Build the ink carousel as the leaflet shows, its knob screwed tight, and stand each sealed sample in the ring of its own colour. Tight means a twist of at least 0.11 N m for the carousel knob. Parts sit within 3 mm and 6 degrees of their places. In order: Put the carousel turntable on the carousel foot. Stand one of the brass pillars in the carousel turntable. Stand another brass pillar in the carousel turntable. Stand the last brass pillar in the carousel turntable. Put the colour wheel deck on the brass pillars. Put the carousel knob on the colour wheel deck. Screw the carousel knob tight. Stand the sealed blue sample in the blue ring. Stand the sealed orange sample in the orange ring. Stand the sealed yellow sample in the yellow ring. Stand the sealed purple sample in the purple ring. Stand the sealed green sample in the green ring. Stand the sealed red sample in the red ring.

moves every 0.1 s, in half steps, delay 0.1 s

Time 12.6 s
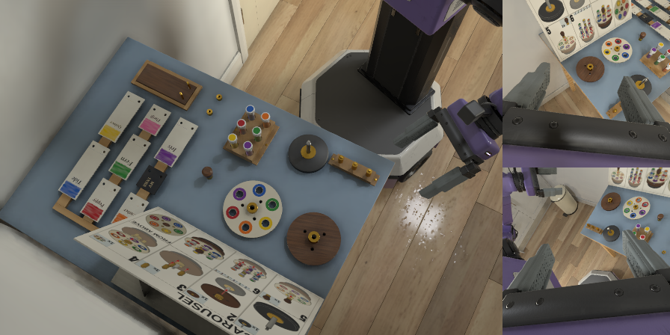C569 R492671413532561428405527482094e456673527 L548715325426558467471517594094e651734367

hold
R500496500 L500496500
R500484500e500484500 L500484500e500484500
R500468500e500468500 L500468500e500468500
R500450500e500452500 L500450500e500452500
R501438501e501444499 L501438501e498442496
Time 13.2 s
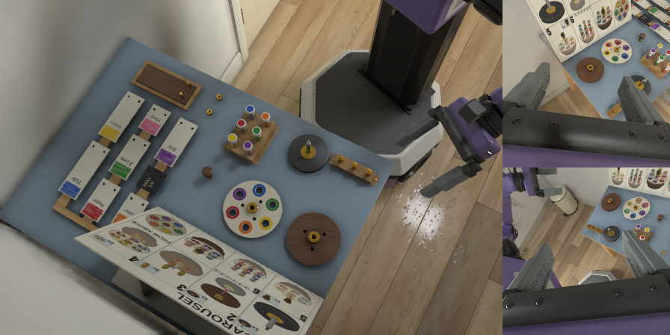C569 R492666413532561428405527482094e456668526 L548710325426558467471517594094e651729366

R501436501e501442499 L500436500e498440493
R500440500e501444499 L500440500e498444496
R500448500e500448500 L500446500e500448500
R500448500e500448500 L500446500e500448500
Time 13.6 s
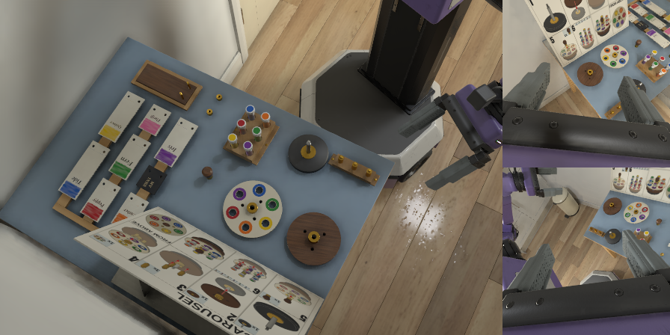C569 R492657413531561428405527482094e456659526 L548701325426558467471517594094e651719365

R500448500e500448500 L500448500e501448501
R500448500e500448500 L500448500e500448500
R500448500e500448500 L500450500e501448501
R500450500e500448500 L500450500e500450500
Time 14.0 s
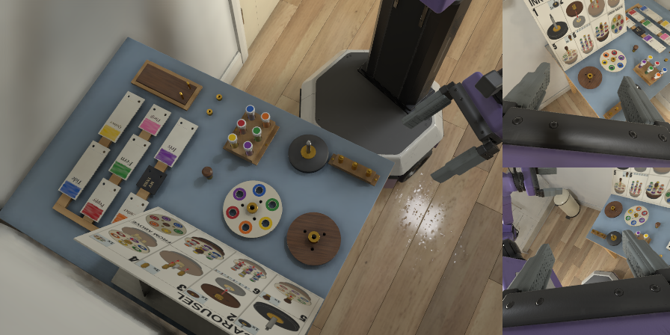C569 R492647413532561428405527482094e456650526 L548691325426558467471517594094e651711365

R500454500e499452501 L500456500e502452504
R500468500e499460504 L499468501e502462510
hold
hold
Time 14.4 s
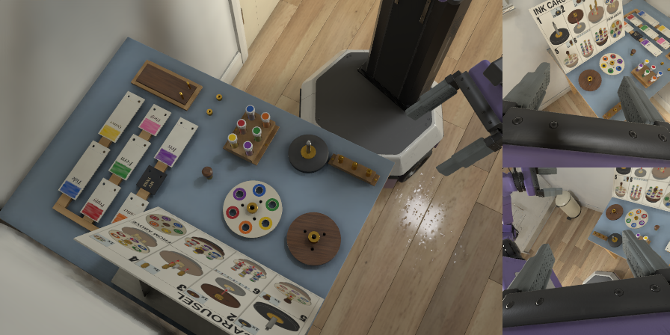C569 R492641413532561428405527481094e456643526 L548685325426558467471517594094e651704367

L500498500
hold
R500498500
hold
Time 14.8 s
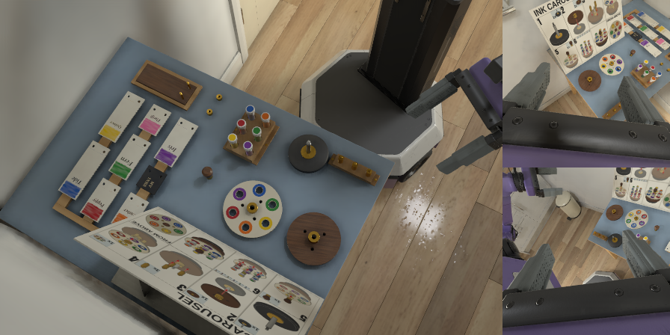C569 R492641413532561428405527482094e456643527 L548685325426558467471517594094e651704367

hold
L500500500
L500506494503496497500
L496514486505492491500e506472487
L493524478508488485500e508448475
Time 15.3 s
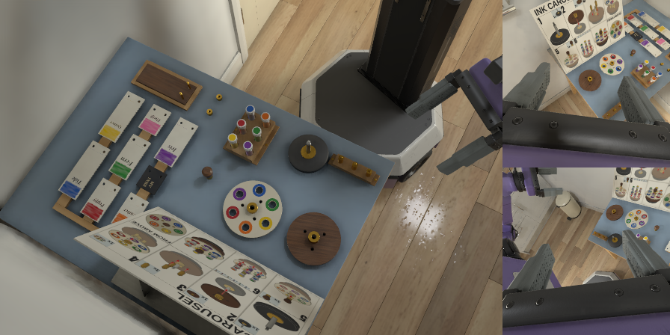C569 R492641413532561428405527482094e456643527 L548685324427560466470516594094e651702366

L487532470510484480500e508428464
L481540464511478478500e499416456
L471550464513476474500e487406446
L458560466513474474500e466400435
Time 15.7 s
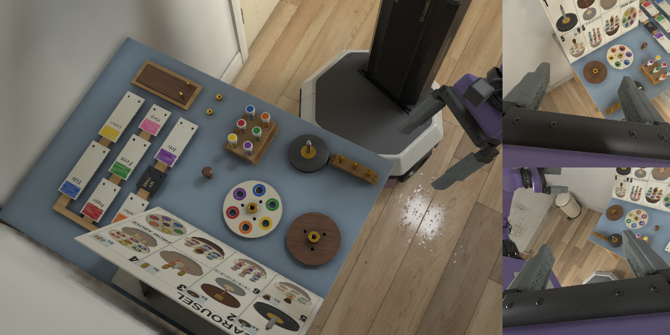C569 R492641413531561428405527482094e456643527 L545692319439570463461514591094e651689359

L442570472513474474500e446402425
L427580483511476475500
L411592498511478478500
L400606516512482481500e383442421
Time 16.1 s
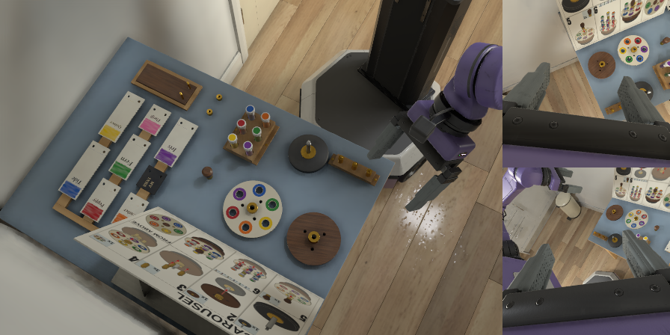C569 R492641413531561428405527482094e456643527 L534705315456581462451514586094e640673346

L394616535513484485500e371468429
L393624555515488489500e364498439
L394628572517488493500e368522450
L403626585518490497500e375534464
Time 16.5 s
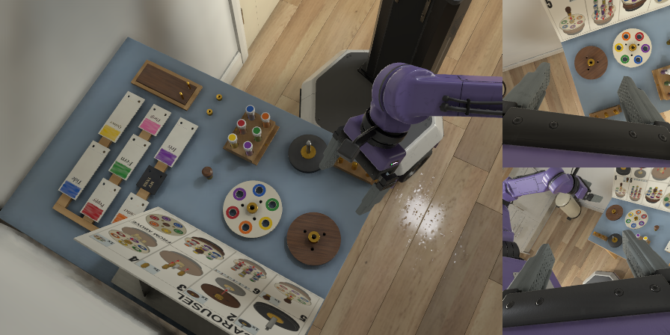C569 R492641413531561428405527482094e456642527 L513728324467588466444510582094e618670335

L415616593517492499500e385542479
L430600591517494502500e406546489
L446582583516496500500e420544496
L461562565513496501500e448536499
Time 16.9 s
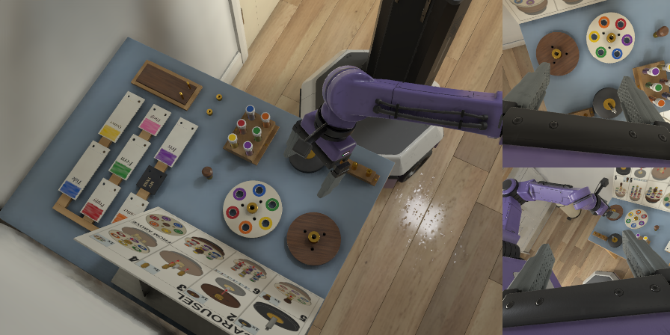C569 R492641413531561428405527482094e456643526 L502745339468591474441502580094e600677332

L477538544
L489518522
L496506507501500501500
hold
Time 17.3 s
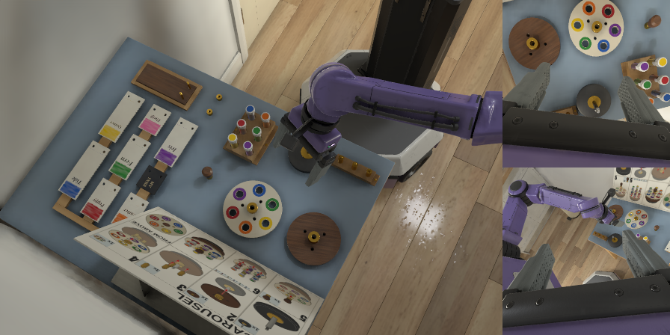C569 R492641413532561428405527482094e456643526 L499748342468592476440501580094e595680332

L500500500
L500498500
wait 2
L504508490
L507518474500498500500
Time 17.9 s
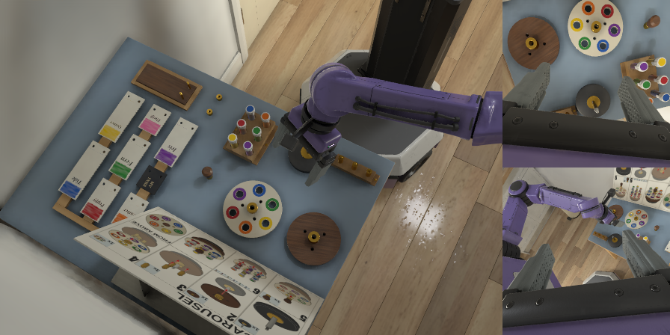C569 R492641413532561428405527482094e456643527 L499748342468592476440500580094e596680332

L512536447500496500500
L518552422499494501500
L522566402499492501500
L526572389499492501460
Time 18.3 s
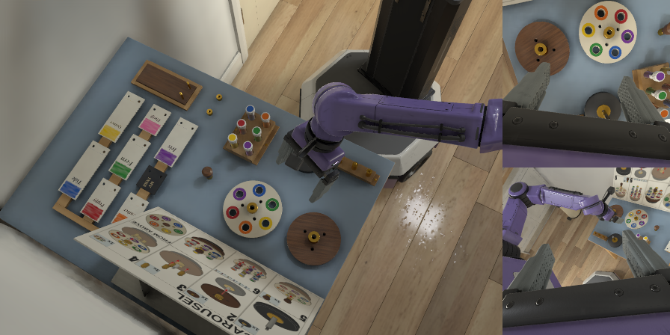C569 R492641413532561428405527482094e456643527 L502758329469591474437500578094e599682332

L526574389499492501460
L525568396499494501460
L519554421499494501484
L515538444
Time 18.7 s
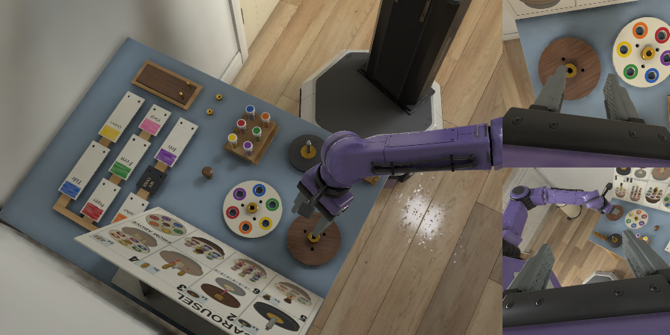C569 R492641413531561428405527482094e456643527 L506768314469591473435500576045e601686333

L507520471
L503508487
hold
hold
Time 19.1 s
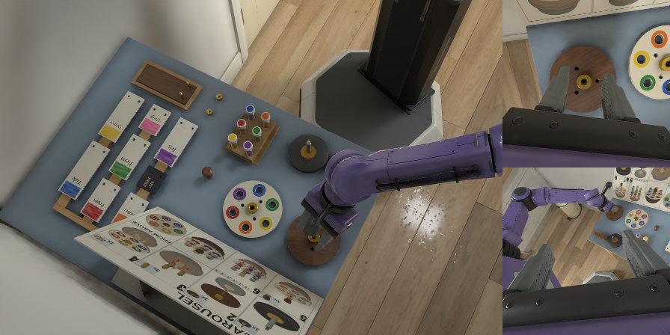C569 R492641413532561428405527482094e456643527 L507770310469591473434500575045e601687333

L500510500
L500522500
L500538500
L500546500
L500540500e490524505
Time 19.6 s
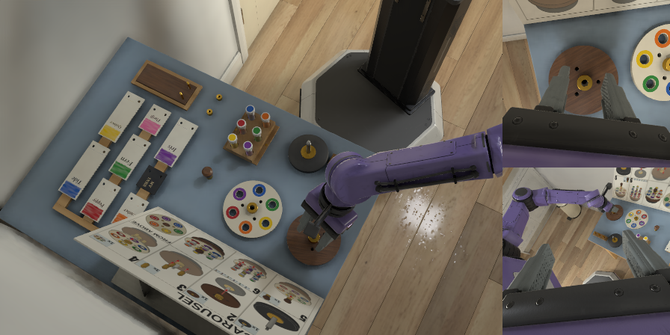C569 R492641413532561428405527482094e456643527 L507775310469591473434500575045e599689333

L500528500
hold
hold
hold
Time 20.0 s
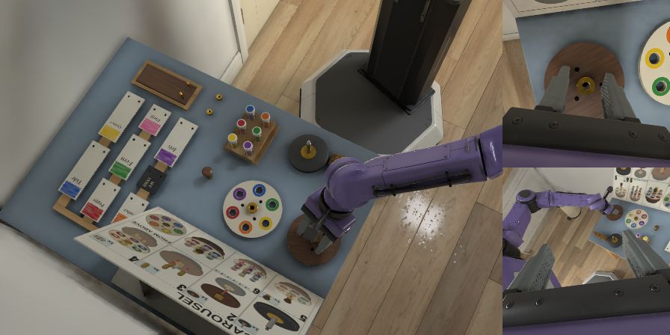C569 R492641413532561428405527482094e456643526 L507779310469591473434500575045e598691334

L500500500500500500460
L500500500500498500460
L500500500500498500473
hold
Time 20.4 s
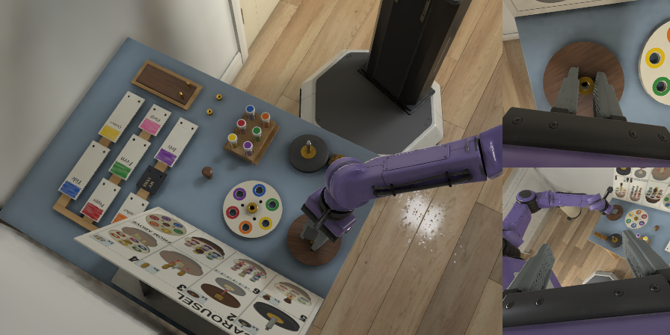C569 R492641413532561428405527482094e456643526 L507779310469591472433500574024e598691334

hold
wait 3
L499492510500502500500
L499480523500504500500
L500458545500508500500
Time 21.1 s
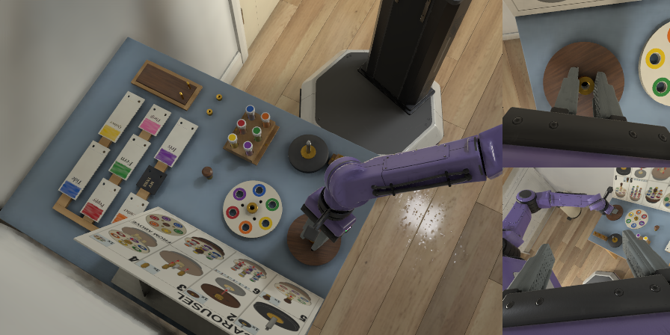C569 R492641413532561428405527482094e456643526 L507779311469591473434500575024e599691333

L500440567500510500500
L498422587500514500500
L498414599500516500500
L497416609500516500500
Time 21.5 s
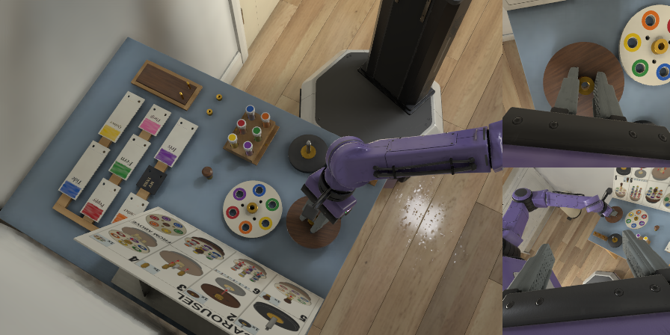C569 R492641413532561428405527481094e456643526 L507767324467591475439500580024e603686333

L497426618500516500500
L496446625500516500500
L497464631501516499500e481496497
L498484623501516499500e472508499
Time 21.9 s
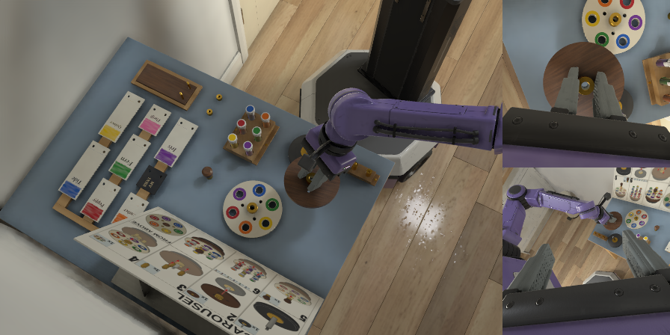C569 R492641413532561428405527481094e456643526 L506757344465591478447500585024e602683332

L497496606501514499500
L498504575500512500500
L499508547
hold
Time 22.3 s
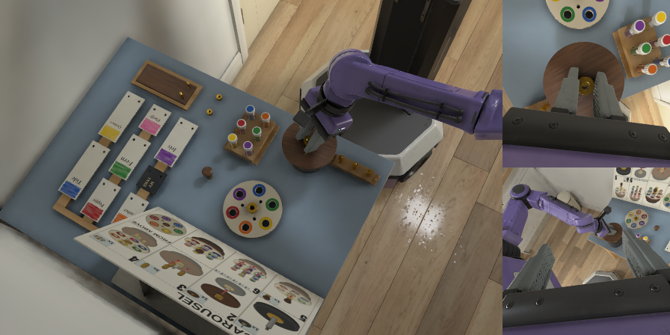C569 R492641413532561428405527482094e456643526 L505756359464591480453501588024e597684332

hold
hold
hold
L500512500
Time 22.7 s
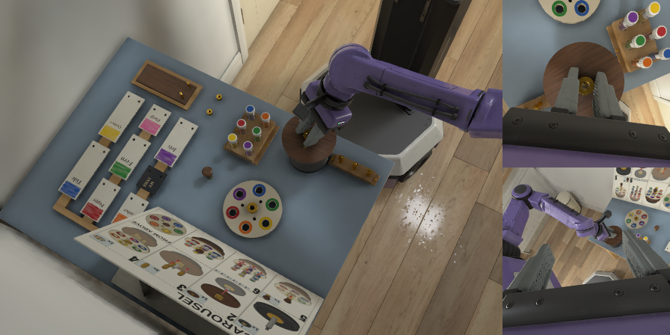C569 R492641413532561428405527482094e456643526 L505757360463591481454500589024e597685332

L500526500
L501548501
L501564501
L501574501
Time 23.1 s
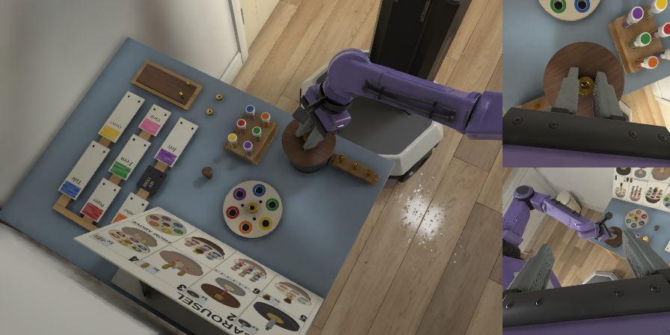C569 R492641413532561428405527482094e456643526 L505765360464591481454500589024e596687333

L501574501
L500558500
L500538500
hold
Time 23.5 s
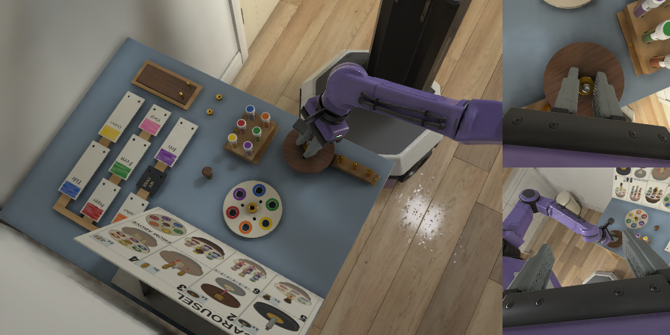C569 R492641413532561428405527482094e456643526 L505774360464591481454500589024e594692334

hold
hold
hold
L500502500500500500515
L500502500500500500512
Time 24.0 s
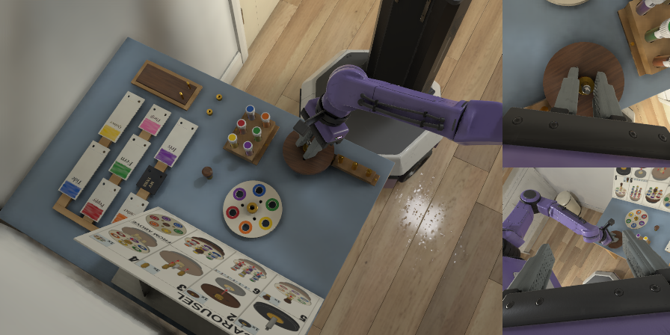C569 R492641413532561428405527482094e456643526 L505775360463591480454500589038e594692334

hold
hold
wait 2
L500486500
L500468500
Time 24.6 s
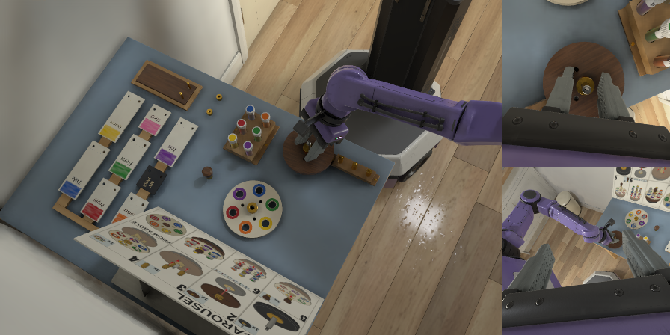C569 R492641413532561428405527482094e456643526 L505775360463591480454500589036e594692334

L500434500
L503410500501502499500
L514408496503508497500
L526428491502516494500
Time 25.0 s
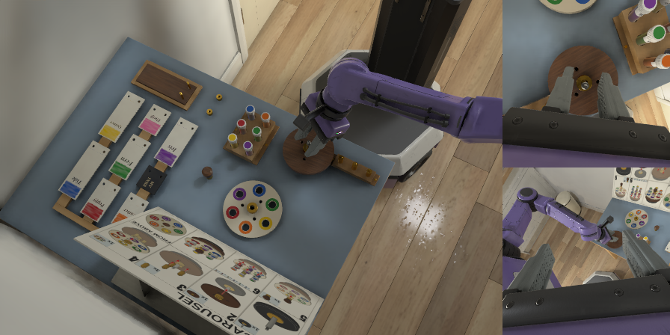C569 R492641413532561428405527481094e456643527 L506764360463591481454500589036e596686332

L547468483504526493500e567476500
L562504478505534488493e575490505
L576532471505540486500
L580544470505544486500
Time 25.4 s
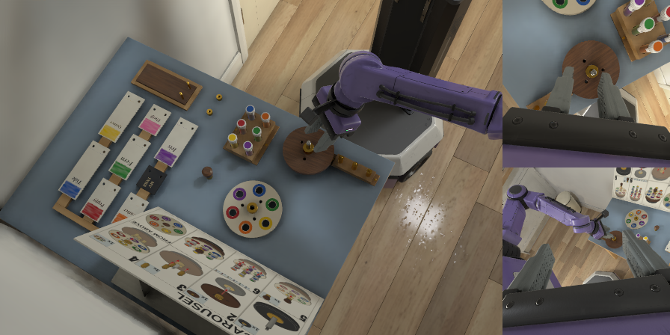C569 R492641413532561428405527481094e456643527 L515760357466594490471500596029e608683333

L580548470502544486500
L575544473502540486500
L558534479502532489500
L542524486501522493500
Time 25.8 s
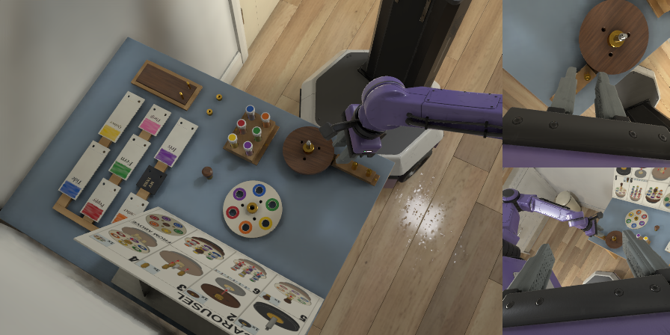C569 R492641413532561428405527481094e456643527 L528767352472596498495500600029e618682335

L522512493501512496500
L511506496
hold
hold
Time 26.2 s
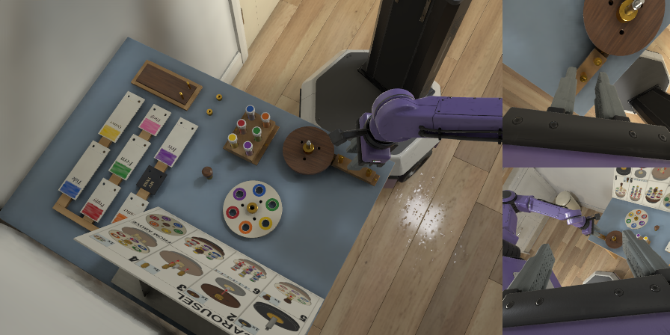C569 R492641413532561428405527482094e456643527 L531769351474597500500500600029e620681336

hold
L499512499
L499524499
L499540499
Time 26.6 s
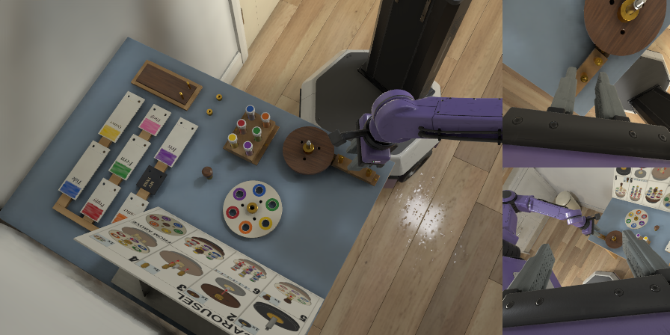C569 R492641413532561428405527482094e456643527 L531771351474597500500500600029e619682336

L500546500
L500540500
L501528501
hold
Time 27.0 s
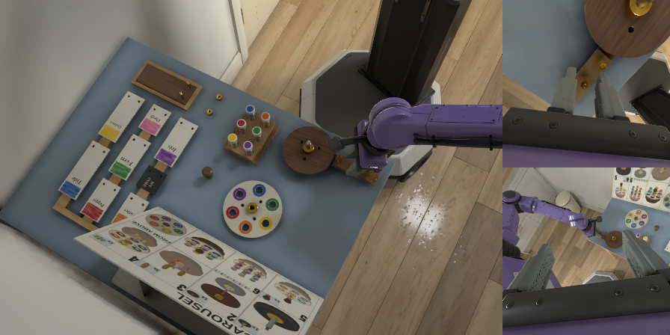C569 R492641413532561428405527482094e456643527 L531778351474597500500500600029e617684335

L500506500
L500502500
L500500500500500500472
hold
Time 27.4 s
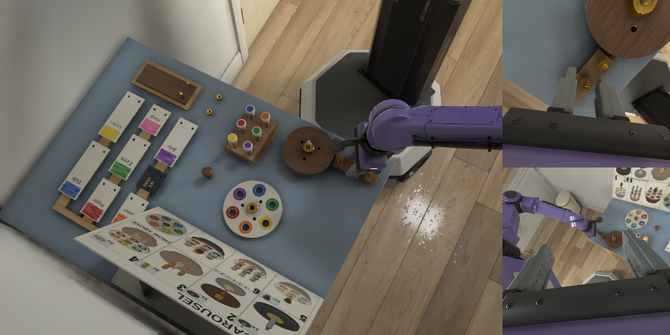C569 R492641413532561428405527482094e456643527 L531778351474597500500500600011e617684335

hold
hold
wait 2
L500490500
L499476501
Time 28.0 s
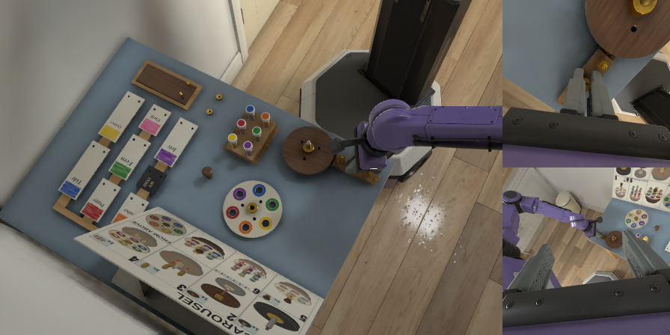C569 R492641413532561428405527482094e456643527 L531778351474597500500500600011e617684335

L493454505500504500500
L484436510500508500500
L460428521500518500500
L438428534500526500500
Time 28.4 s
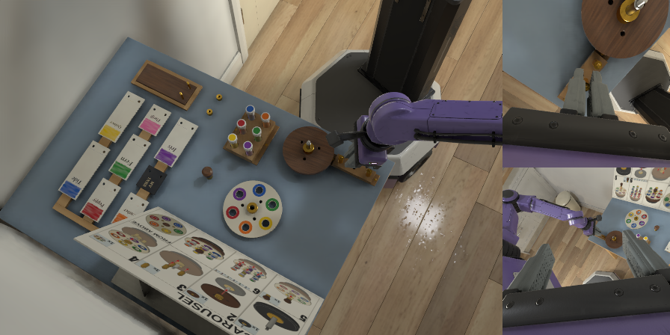C569 R492641413532561428405527481094e456643527 L528769352474597501504500600011e617681335

L415436548500536500500e422490482
L401442554500544500500e403492483
L399452557500548500500e393496488
L406464555500548500500
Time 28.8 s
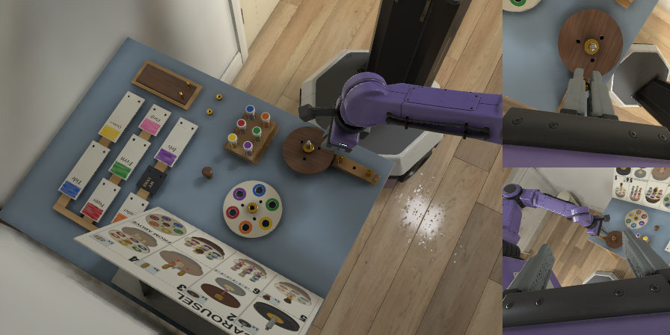C569 R492641413531561428405527482094e456642527 L511758362476597508531500595011e602679332

L426496544500544500500
L449526530500542500500
L474558517501538501500
L491572508501534501500
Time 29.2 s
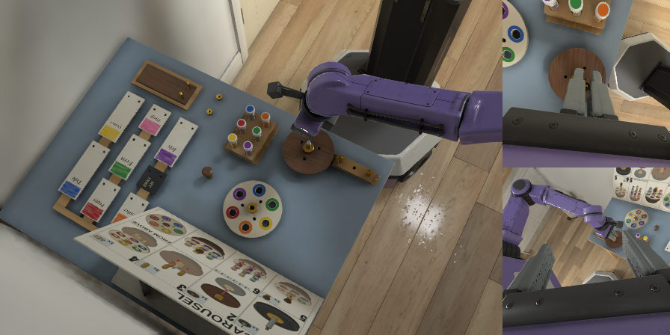C569 R492641413531561428405527482094e456643526 L502762367479597514553499585011e589681332

L500566503501526501500
L500546500500518500500
L501526501
L501510501
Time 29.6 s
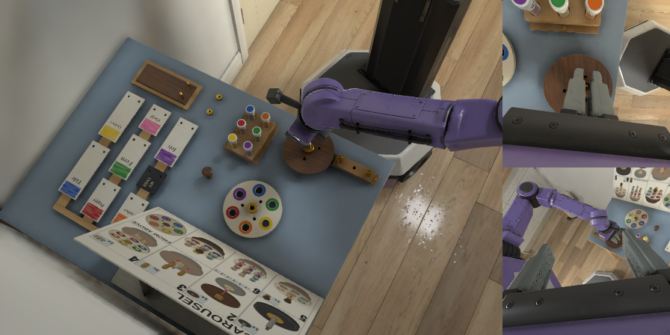C569 R492641413531561428405527482094e456643526 L502770367480597516561499579011e586684333

hold
hold
hold
L500506500
L499512499
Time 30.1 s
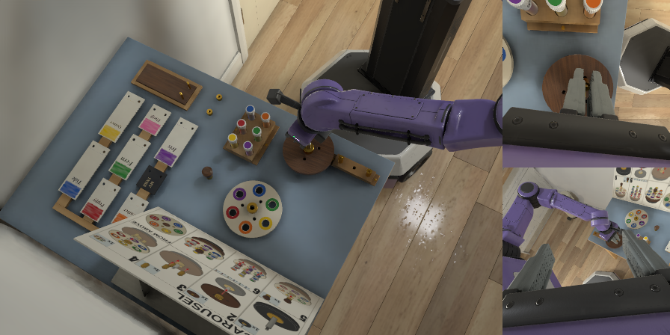C569 R492641413532561428405527482094e456643526 L502770367480597516562499579011e586685333

L500520500
L500522500
L500518500
L500512500
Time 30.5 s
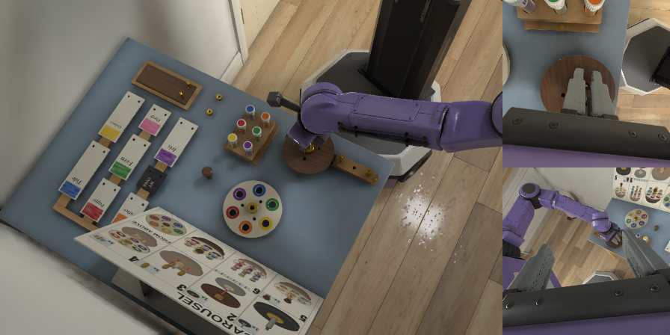C569 R492641413532561428405527482094e456643526 L502774367480597516562499579011e585686333

L500508500499500501500
hold
hold
hold
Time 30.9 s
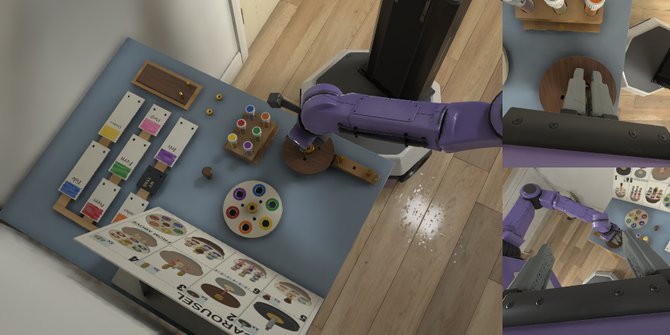C569 R492641413532561428405527481094e456643526 L502775367480597516562500579011e585686333

L501502499500500500514
L501502499500500500511
hold
L500500500
